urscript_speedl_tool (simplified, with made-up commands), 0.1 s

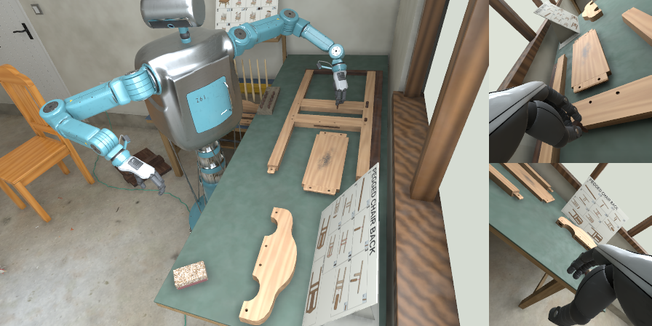R -419 729 759, 0 100 0, 92 0 -40, 64, tips 15 7 124, 21 86 125, 5 86 125. L 348 795 1301, -1 100 1, -13 -1 99, 1, tips 14 -37 123, 25 -56 126, 6 -50 124. Base. Camera 896, -8 65 75, 99 13 0

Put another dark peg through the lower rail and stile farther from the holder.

right: speedl(in_tool([0.000, 0.000, 0.000, 0.00, 0.00, 0.00]), a=5)
right: rq_move(84)
right: set_thumb([0.000, 0.000, 0.000])
right: set_index([0.000, 0.000, 0.000])
right: set_middle([0.000, 0.000, 0.000])
left: speedl(in_tool([-0.133, -0.242, -0.004, 0.00, 0.01, -0.84]), a=5)
left: rq_move(255)
left: set_thumb([0.000, 0.000, 0.000])
left: set_index([0.000, 0.000, 0.000])
left: set_middle([0.000, 0.000, 0.000])
set_base([0.000, 0.000, 0.00])
